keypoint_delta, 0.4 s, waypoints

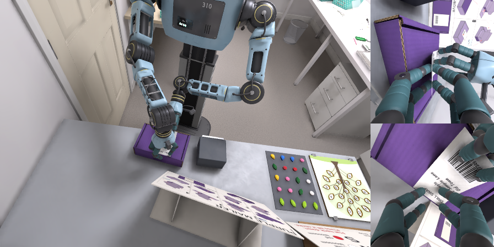R -15 720 372, 2 100 -6, 88 1 48, 23, tips 19 -20 131, 19 19 131, -19 21 131, -19 -21 131. L 1 707 463, -21 46 -86, -11 -89 -45, 0, tips 19 5 131, 19 -6 130, -19 -6 130, -19 6 131. Base. Camera 1582, 8 81 58, 99 -10 0

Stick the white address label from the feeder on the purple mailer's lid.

R499506501495501496507500502t500498502i500505502m500500501r500500500 L501497500498489495501512507t500513500i500488501m500488500r500513500 B500500500
